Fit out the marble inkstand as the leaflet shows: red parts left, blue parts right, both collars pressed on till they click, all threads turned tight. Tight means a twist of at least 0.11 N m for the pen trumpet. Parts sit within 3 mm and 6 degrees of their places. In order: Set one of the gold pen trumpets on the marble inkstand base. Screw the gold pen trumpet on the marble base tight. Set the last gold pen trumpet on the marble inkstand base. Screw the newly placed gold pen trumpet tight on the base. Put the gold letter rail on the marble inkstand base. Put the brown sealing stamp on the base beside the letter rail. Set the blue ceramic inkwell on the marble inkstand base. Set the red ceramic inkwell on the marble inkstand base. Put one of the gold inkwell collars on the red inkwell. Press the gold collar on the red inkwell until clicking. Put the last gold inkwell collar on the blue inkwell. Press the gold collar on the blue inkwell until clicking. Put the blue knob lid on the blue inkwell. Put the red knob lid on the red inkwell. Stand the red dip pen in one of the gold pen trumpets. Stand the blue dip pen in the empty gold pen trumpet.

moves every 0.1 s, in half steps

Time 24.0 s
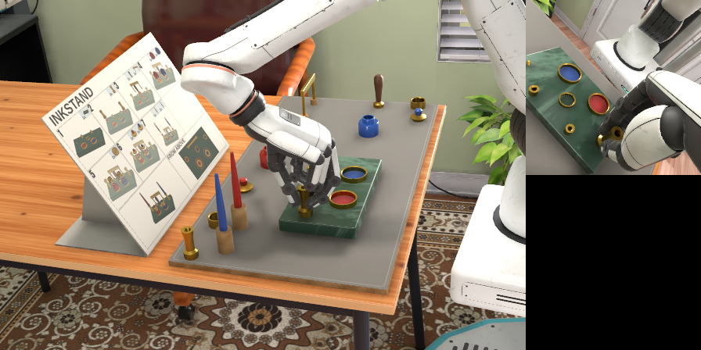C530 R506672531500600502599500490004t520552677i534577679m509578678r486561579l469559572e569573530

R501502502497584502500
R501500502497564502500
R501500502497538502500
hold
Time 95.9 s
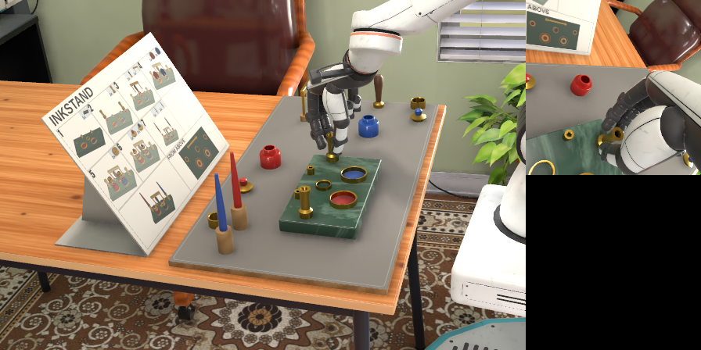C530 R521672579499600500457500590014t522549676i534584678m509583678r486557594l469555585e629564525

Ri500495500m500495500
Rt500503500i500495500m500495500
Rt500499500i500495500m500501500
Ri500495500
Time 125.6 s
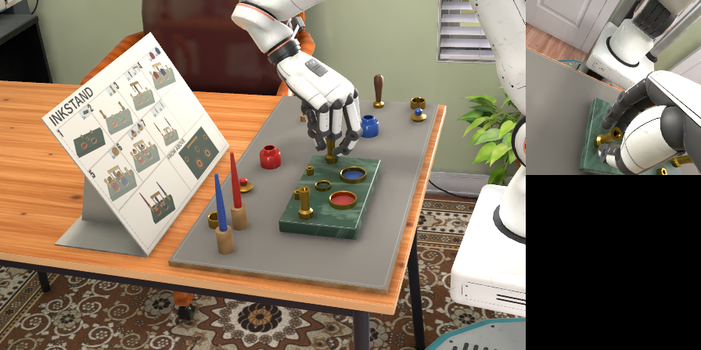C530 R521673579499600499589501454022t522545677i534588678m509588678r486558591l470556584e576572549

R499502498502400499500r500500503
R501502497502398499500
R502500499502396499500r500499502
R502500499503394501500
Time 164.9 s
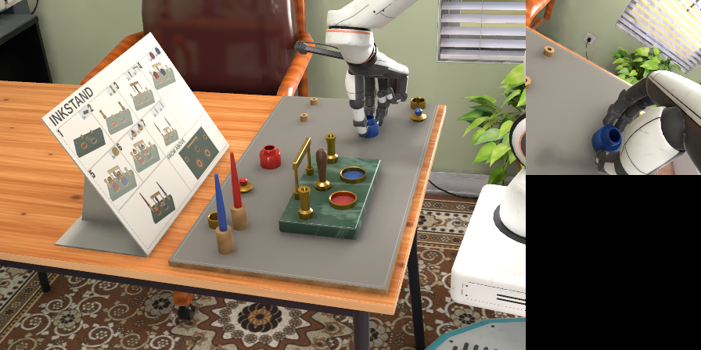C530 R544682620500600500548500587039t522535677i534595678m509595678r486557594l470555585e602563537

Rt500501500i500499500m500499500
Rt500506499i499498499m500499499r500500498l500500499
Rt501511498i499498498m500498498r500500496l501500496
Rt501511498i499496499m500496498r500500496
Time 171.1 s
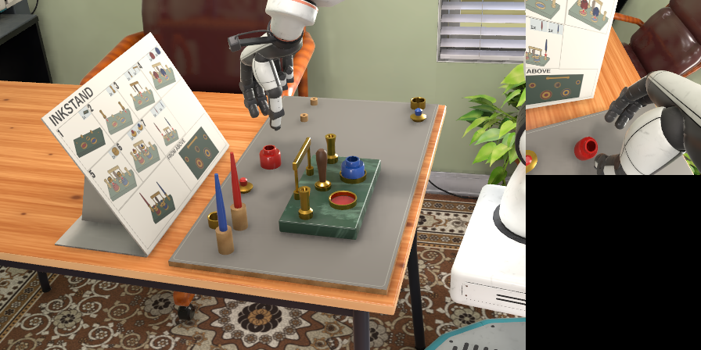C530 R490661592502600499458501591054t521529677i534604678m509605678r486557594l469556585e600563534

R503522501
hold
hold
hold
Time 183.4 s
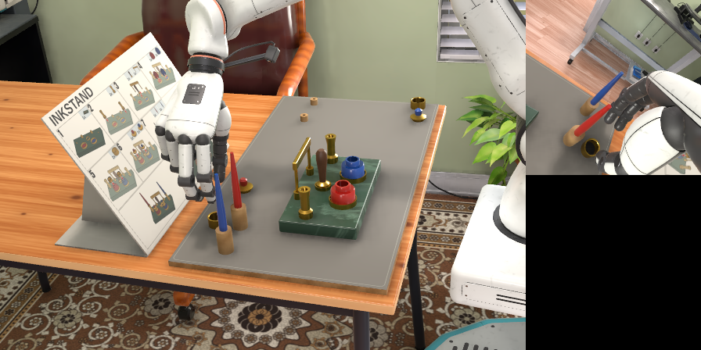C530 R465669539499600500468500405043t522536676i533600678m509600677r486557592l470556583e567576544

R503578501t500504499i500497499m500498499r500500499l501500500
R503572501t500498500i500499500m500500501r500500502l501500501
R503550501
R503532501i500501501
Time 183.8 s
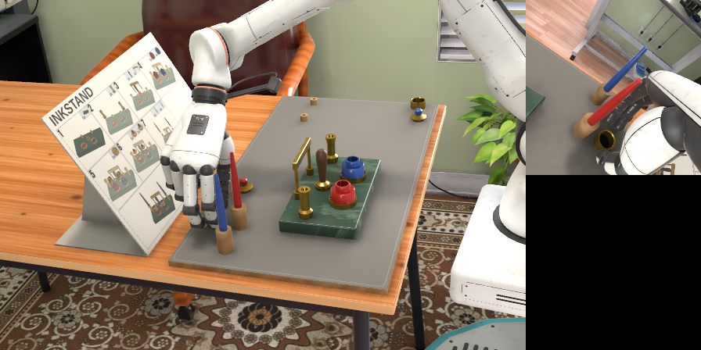C530 R465682539500600500468500405043t521535676i533599678m509600678r486557594l470556584e562578545

R503518501
R503510501
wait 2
R502500499
hold
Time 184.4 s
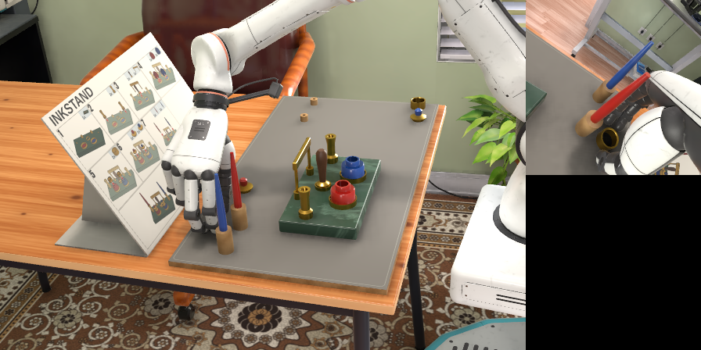C530 R465684539499600500468500405044t521534676i534599678m509600678r486557594l470556584e562579546

hold
Rt500504501i500494500m500494500
hold
Rt500504500i500493499m500494499
Rt500506500i500494500m500494500
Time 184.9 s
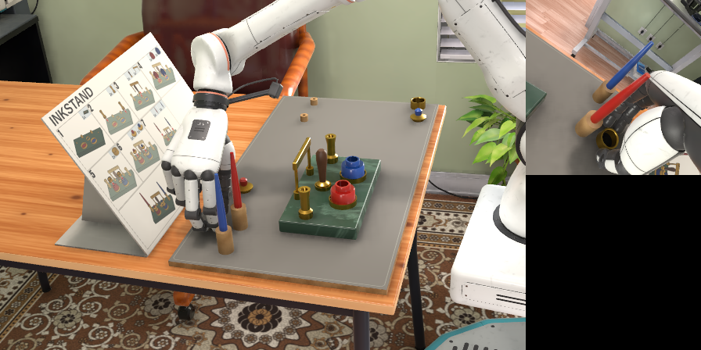C530 R465684539499600500468500405034t522538677i534593678m509594678r486557594l470556584e562579546

Rt500506500i500494500m500494500
Rt500505500m500495500
Rt500502499i500498499m500499499
Rt500506498i499497499m500498498r500500499l500500499
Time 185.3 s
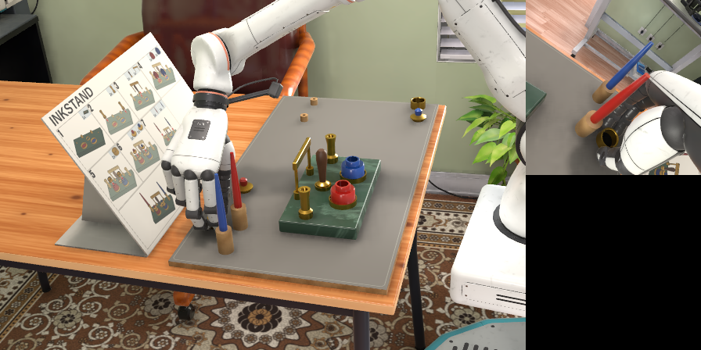C530 R465684539499600500468500405028t521540677i534589679m509590678r486557594l470556584e562579546

Rt501510497i499496498m499496498r500500496l500500496
Rt501511497i499495498m499495498l501500496
R503490501r500500496l501501496
R503472501i499494499r500500496l501501496
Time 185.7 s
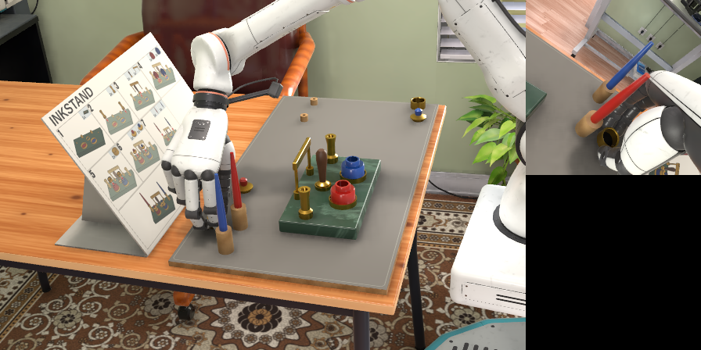C530 R465683539499600500468500405026t521542676i534589678m508589678r486557590l470556580e562579546

R501444502r500500496
R501416502r500501496l500501497
R500398500r500501496l500501497
R502396499
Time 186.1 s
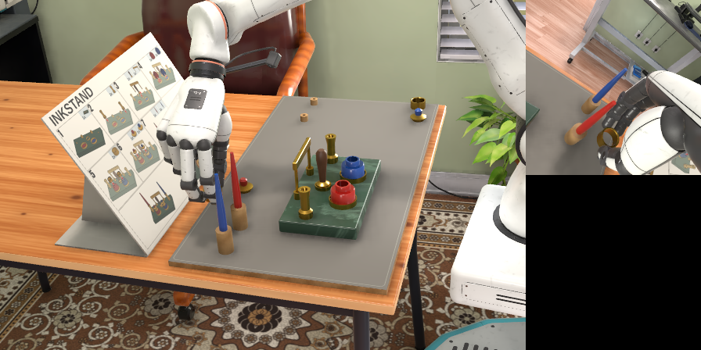C530 R465666539498600500468500405026t521542676i534589678m508589677r486557585l470558576e567575544

R506396499r500501496l500501497
R512396500
R529402502
R553416500499502498500r499502498l500501499
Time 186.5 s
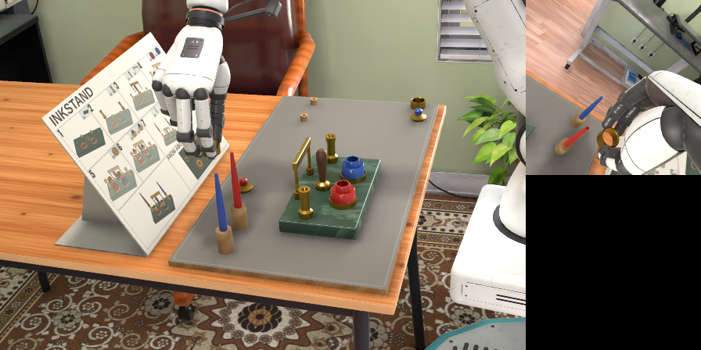C530 R468644539498600500468500405026t521542676i534589678m508589677r486558581l469559573e573572542

R578432500499504498500
R594456500501504497500
R601480501501504497500
R607496500499504498500
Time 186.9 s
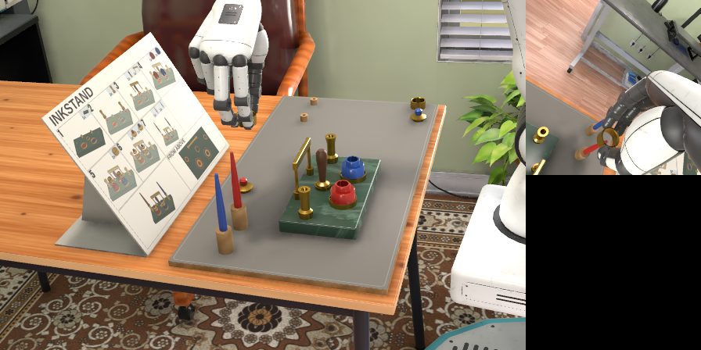C530 R487633540498600500465500406026t521542676i534589678m508589677r486560580l469560572e592565538

R608508501499504498500
R608522501500504496500
R600538499500504496500
R591556500
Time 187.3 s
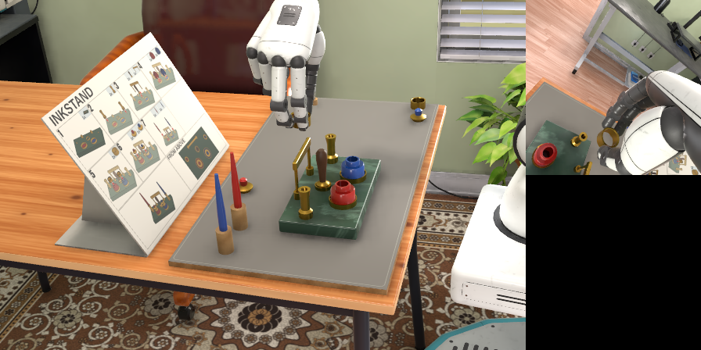C530 R510638540497600500461499408026t521542676i534589678m508589677r486560580l469560572e612562530

R575572499500502496500
R557588500
R539592501
R523586501501500497500
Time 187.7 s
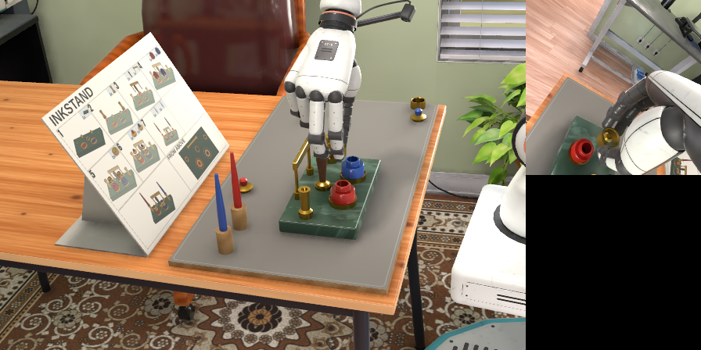C530 R522655540498600500460499408026t521542676i534589678m508589677r486560580l469560572e619562527

R511568499
R504544500
R503522501
R501510502
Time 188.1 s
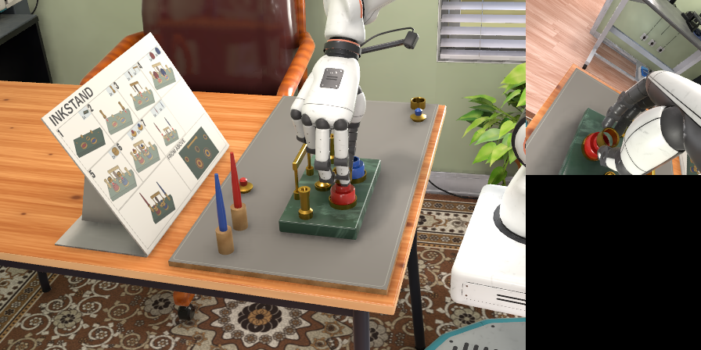C530 R524665540499600500460500408026t521542676i534589678m508589677r486560580l469560572e616562528

hold
hold
R502500499
R502504499497500499500
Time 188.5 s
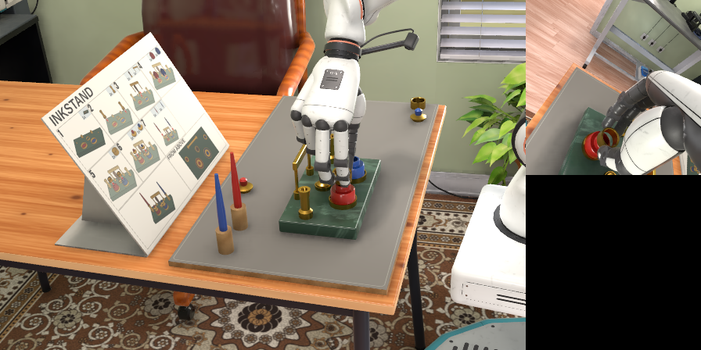C530 R524666540499600501460500408026t521542676i534589678m508589677r486560580l469560572e616562528

R501508502495500498500
R500512504495498498500
R499512503
R500514500
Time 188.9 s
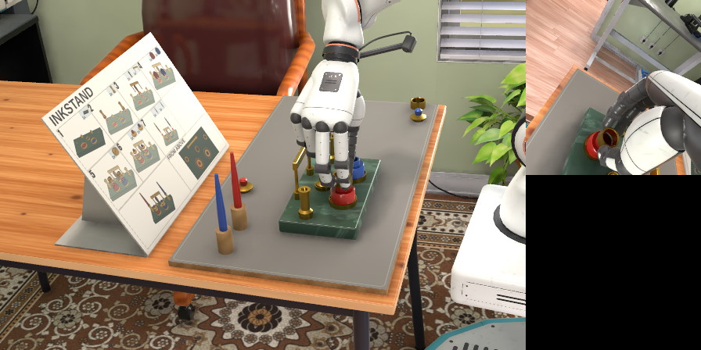C530 R524667540500600497461498408026t521542676i534589678m508589677r486560580l469560572e613562530

R502516499
R503516501
R501508502
hold
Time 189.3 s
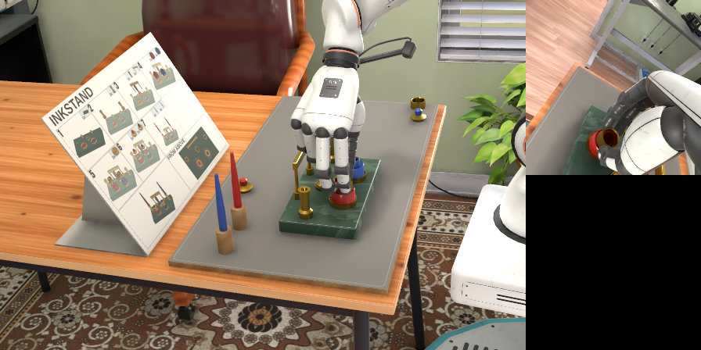C530 R524670540500600497461498408026t521542676i534589678m508589677r486560580l469560572e612562530

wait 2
Rt501509498i499493498m501496499r500502499
hold
R500504500
hold
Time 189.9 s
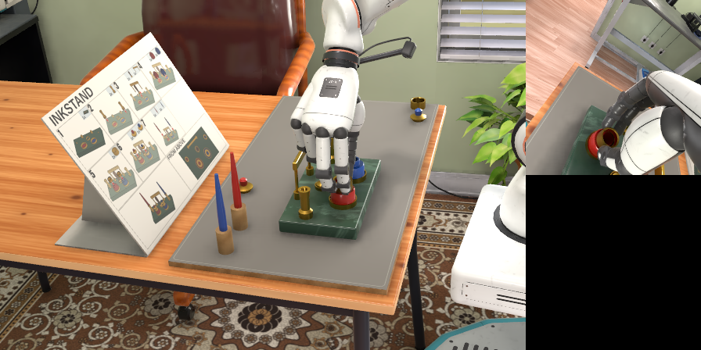C530 R524670540500600497461498408026t521542676i534589678m510589678r486561579l469560572e612562530

hold
Rt501507498i499495498m500497499
Rt500502500i500498500m500499500
Rt500499500i500501500m500501500
Rt500499500i500502500m500502500
Rt500498500i500502500m500502500
Rt500498500i500503500m500503500
Rt500497500i500503500m500504500
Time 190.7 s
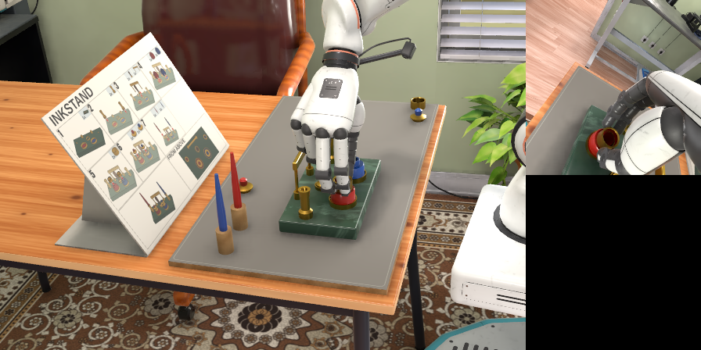C530 R524670540500600497461498408032t521539676i534592678m510592678r486561579l469560572e612562530

Ri500504500m500504500r500499502l500499502
Rt501499500r500495505l501497507
Rr500499507l500498505
R500500500r500499505l501498507
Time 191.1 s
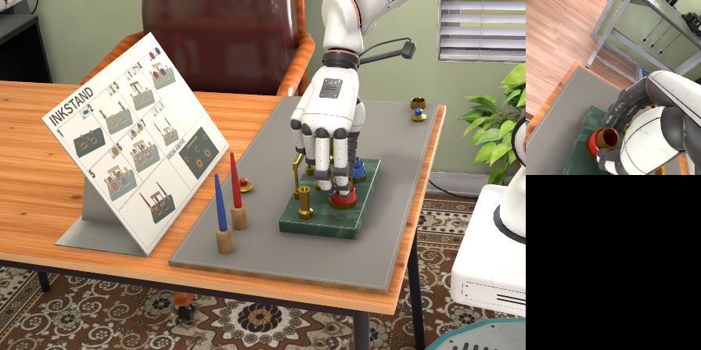C530 R524670540500600497461498408037t521537676i534595678m510596678r486558585l469557578e612562530

R500492500m499500500r500502506l501499506
R501484502
R502482503r500500503
R503484505r500499502l501499502
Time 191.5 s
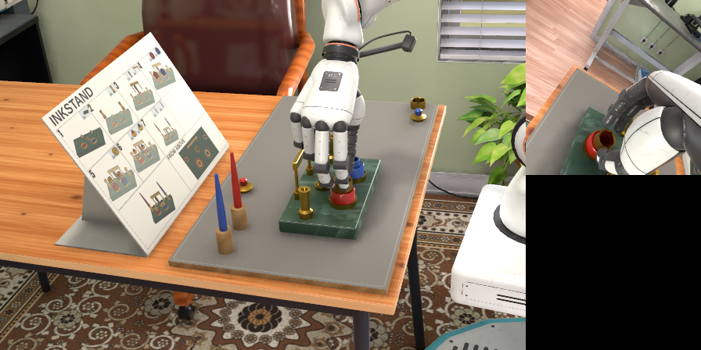C530 R524666541500600498461498408037t521537676i534595678m509596678r486559590l470556584e613562530

R507488512r500499502
R512496521503500501500r500499502
R512502525505498502500r500499502
R511506524
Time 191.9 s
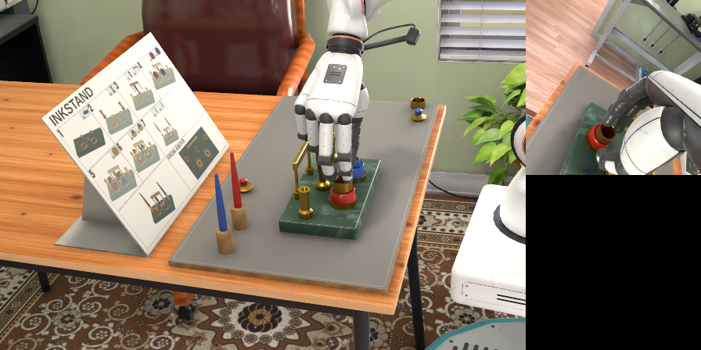C530 R526665545499600500462499408037t521537676i534595678m509596678r486558593l470555585e615562529

R508512514
R504518507502500499500
R502524503
R502530503
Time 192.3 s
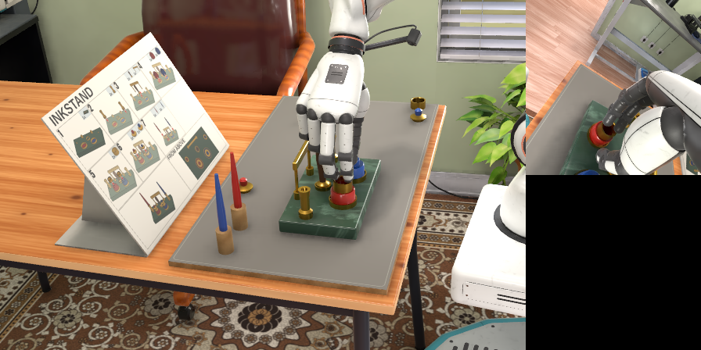C530 R526666546499600498461498408037t521537676i534595678m509595677r486557593l470555585e614562529

R502534503
R505536504m501501501
Ri499501501
Ri499502501m501503502
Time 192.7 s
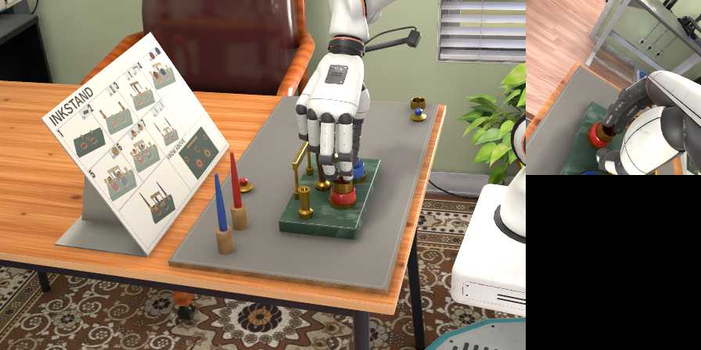C530 R526666546498600496461496408036t521537676i534594677m509594677r486557593l470555585e613562530

hold
Ri499502502
Ri499503502m500504502
R503536505
R503532505t500497500i500507502m500508502
R503516505i500508502m501509502
R503494510509502500500t500497500i500508502m501509503
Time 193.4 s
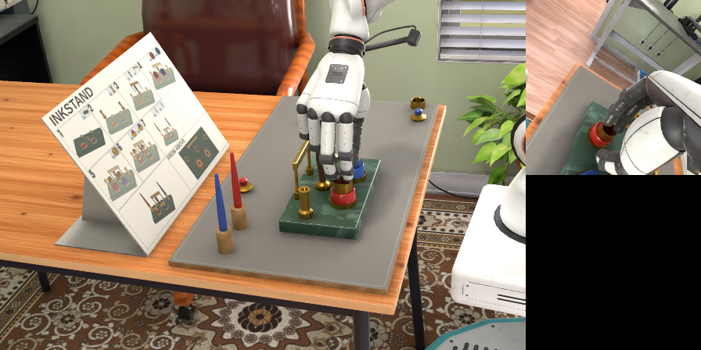C530 R526666546499600497462497408041t521535676i533597678m509598678r486557593l470555585e613562530

R507464526506514499500i500507501m500507502
R514434550504530500500i500502500m500501500
R523436574503546498500i500497499m499497498
R528460592502556499500m500496498
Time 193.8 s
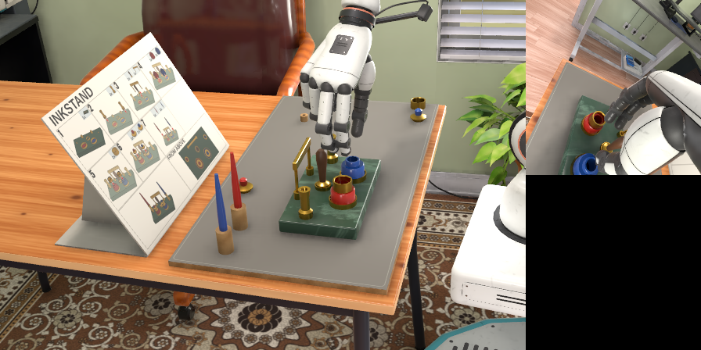C530 R529655557499600500443499418047t521534676i533602679m509603679r486557593l470555585e619563524

R530478600502560499500m500497499
R535484604501564497500m500498500
R539492602501566497500
R540496601503566498500
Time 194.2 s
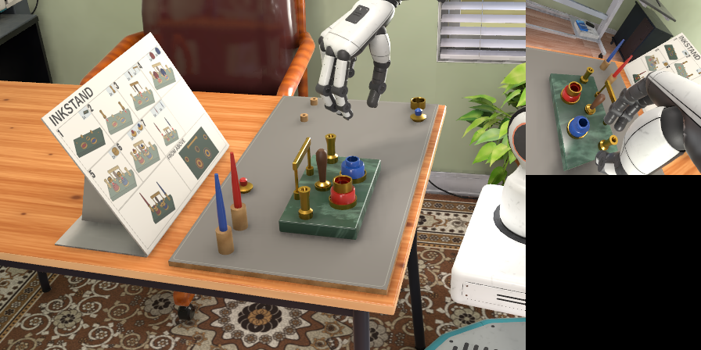C530 R536650579499600498411498454045t521534676i533600678m509599678r486557593l470555585e620563518

R542500600503568498500
R545502601503570498500
R548504599505570497500
R549504596505570497500
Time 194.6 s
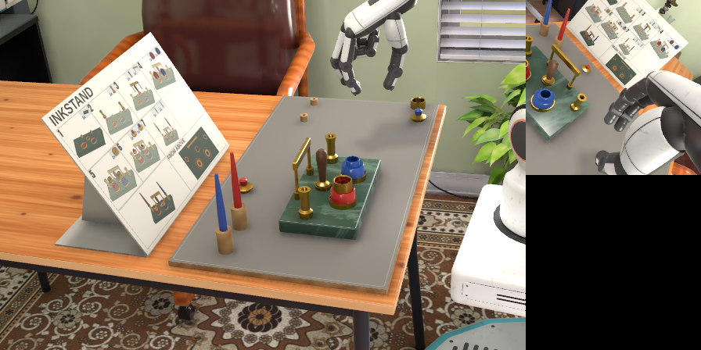C530 R545650601499600498400499505044t521534676i533600678m509599678r486557593l470555585e619564514

R551502595503570498500
R551502591503568498500
R549506585505564497500
R548508578505560497500
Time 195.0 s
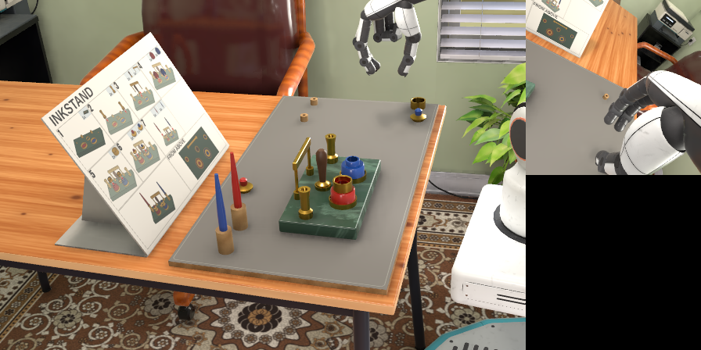C530 R556650621499600498415500553044t521534676i533600678m509599678r486557593l470555585e617564514

R546510570505556497500
R543510561505550497500
R542514555505548497500
R541516553505546497500
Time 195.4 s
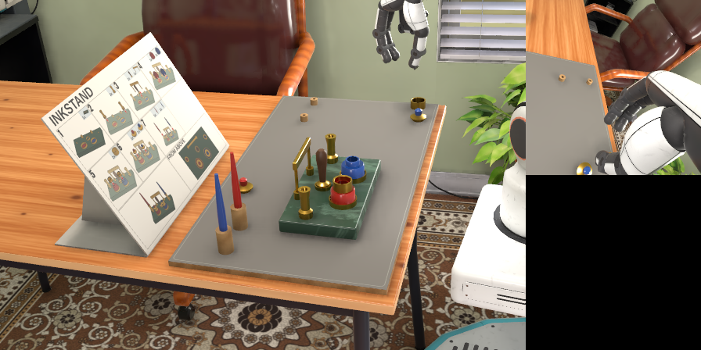C530 R566652636499600499443500582044t521534676i533600678m509599678r486557593l470555585e616563516

R536520549503542496500
R534526545503538496500
R534536541503536498500
R531542535503532498500
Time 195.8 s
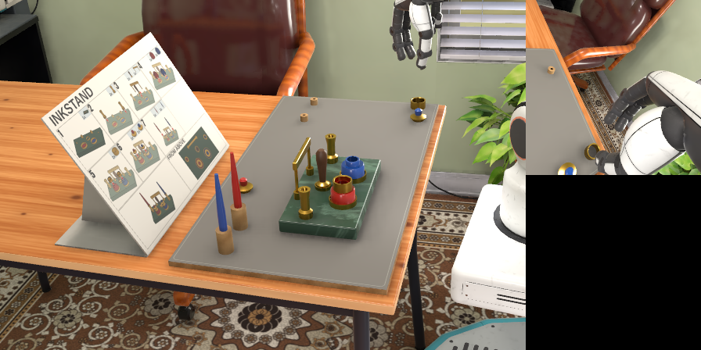C530 R573657646499600499470500595044t521534676i533600678m509599678r486557593l470555585e614562521

R520544523503522496500
R510540510501512497500
R504526503
hold
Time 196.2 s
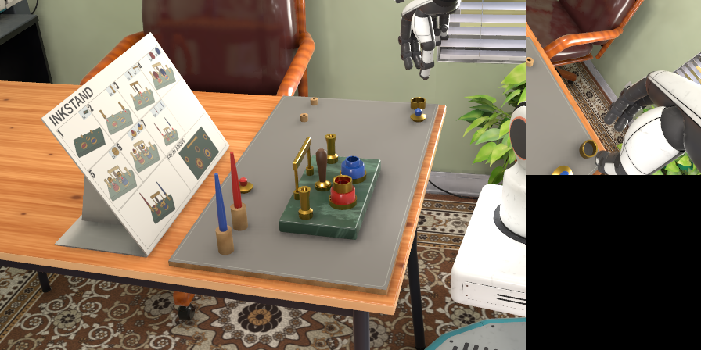C530 R576664649500600499480500598044t521534676i533600678m509599678r486557593l470555585e613562526

hold
R500502500502500499500
R500502500
hold
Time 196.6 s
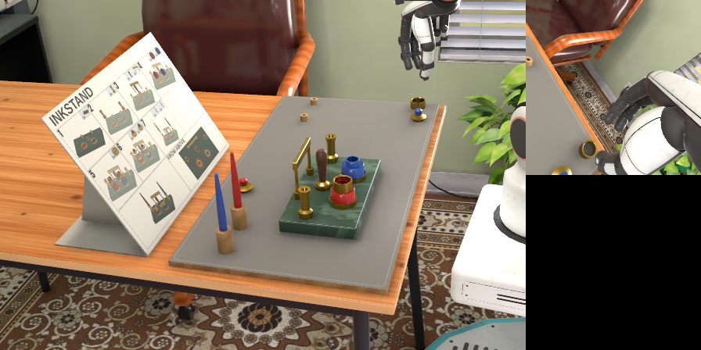C530 R576664649500600500480500598044t521534676i533600678m509599678r486557593l470555585e613562526

R500504500
R500518500
R500536500
R499562498
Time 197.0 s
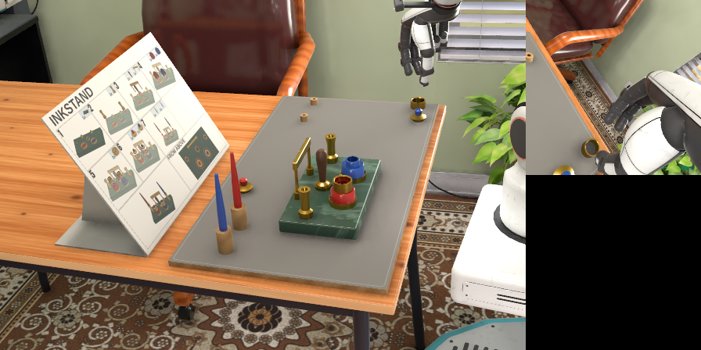C530 R576669650500600500480500598044t521534676i533600678m509599678r486557593l470555585e613562527

R499578498
R500572500
R502554499
R501534497
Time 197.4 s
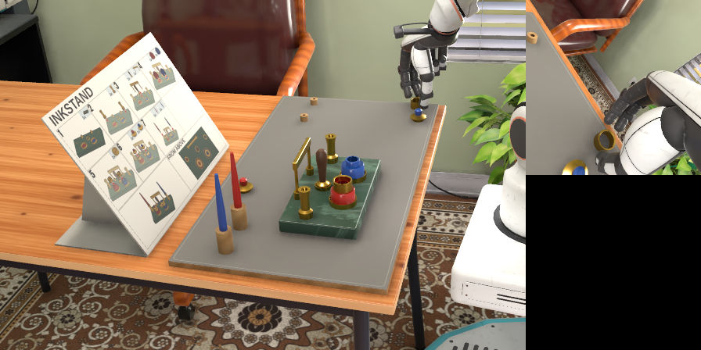C530 R576683649500600500480500598044t521534676i533600678m509599678r486557593l470555585e610562535

R499520498
R500510500
hold
hold
Rt500502500i500497500m500497500
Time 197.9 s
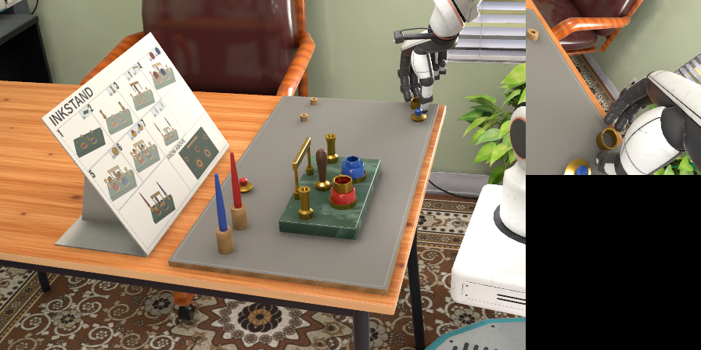C530 R576684650500600501480499598044t521534676i533599678m509599678r486557593l470555585e610562537

Rt500504500i500494500m500495500
Rm500495500
Rt500504500i500493500m500495500
Rt500504500i500493500m500495500
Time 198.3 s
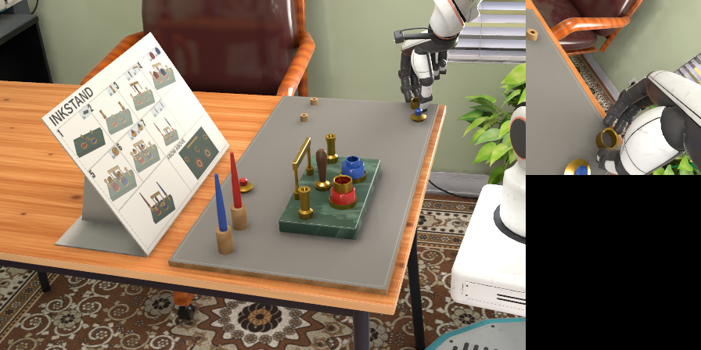C530 R576684650500600501481499598034t521538676i534594679m509593678r486557593l470555585e610562537

Ri500493499m500495500
Rt500504500i500492499m500495500
Rt500504500i500493499m500495500
Rt500501500i500499500m500499500
Rt500504499i499498499m500499499r500500499l500501499
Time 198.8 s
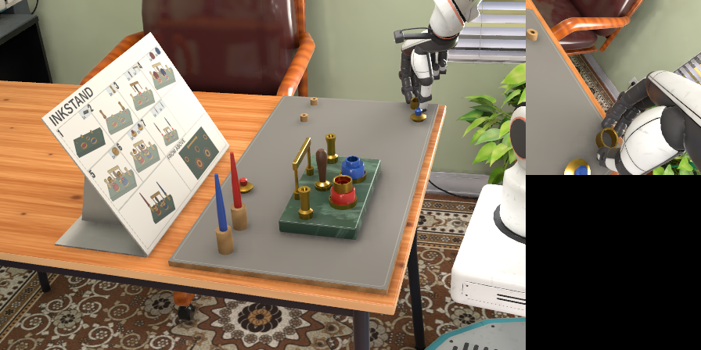C530 R576684650500600500481500598027t521540677i534589679m509588678r486557593l470555585e610562536

Rt501508498i499496498m500497498r500500496l500500497
Rt501510497i499495498m500496498l501500496
R499502498r500500496l501501496
R499490498t501510498i499494499m500495499r499500496l501501496
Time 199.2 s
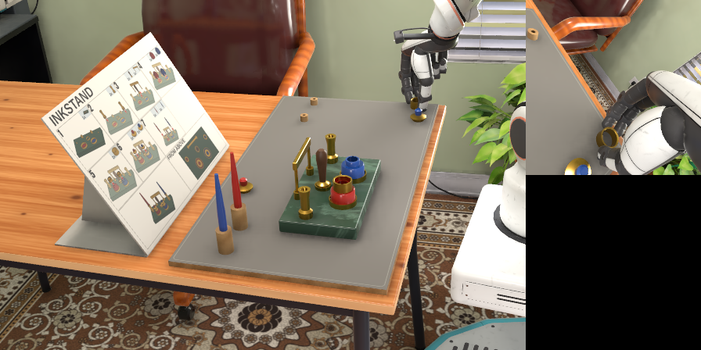C530 R576684649500600500480500598026t522541676i534589678m509588678r486557589l470556580e610562536

R496472497r499500496l501501496
R487444489500504500500r500501496
R476426477500508500500r500501496l500501497
R464428465500512500500
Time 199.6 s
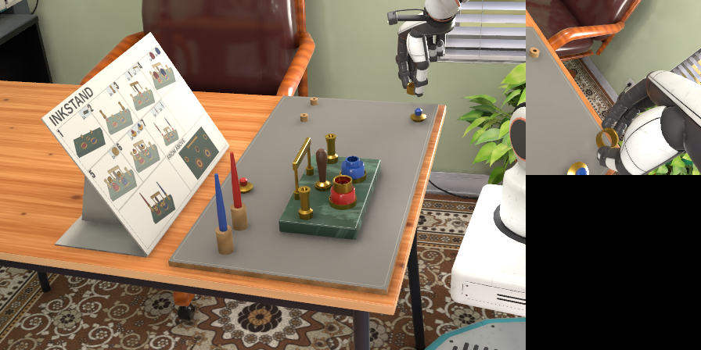C530 R573671646500600501485499599026t521541677i534588678m509588678r486558584l470557576e613562528

R456446454499514498500r500501496l500501497
R450460443499516498500
R446470436498518501500r499502498l500501497
R440476426498520501500
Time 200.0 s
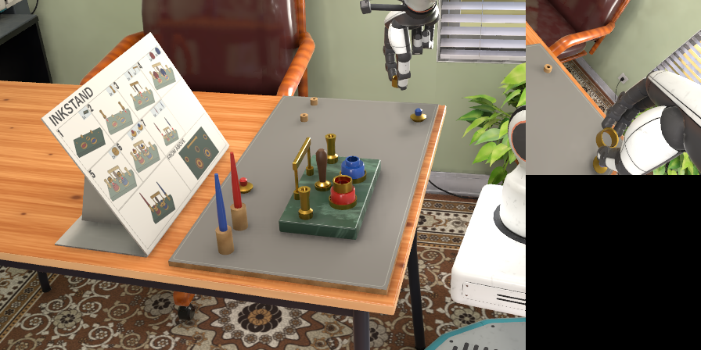C530 R562662632500600501498499600026t522541677i534588678m509588678r486559580l469558573e619563518

R439482419497520499500r499502499l500502499
R440486412497520499500
R441492407496522500500
R446498407496522500500
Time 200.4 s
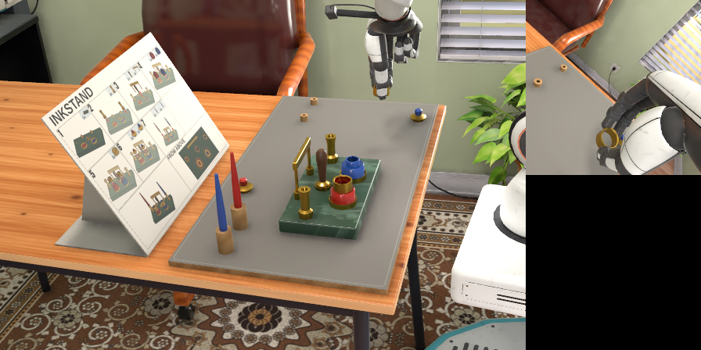C530 R550659613500600502515498599026t522541677i534588678m509588678r485561580l469560572e627564518

R447502406496520500500
R450502402494520501500
R453504403494520501500
R457506403495520498500
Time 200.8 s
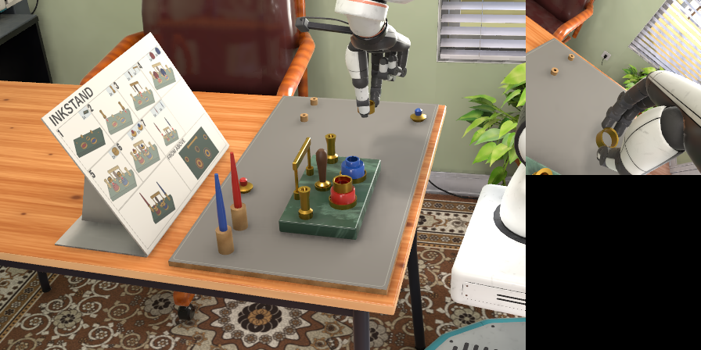C530 R540658592500600502530498595026t522541677i534588678m509588678r485561580l469560572e628564524

R459506397495520498500
R461510398494520501500
R466514402494518501500
R473520414493516499500
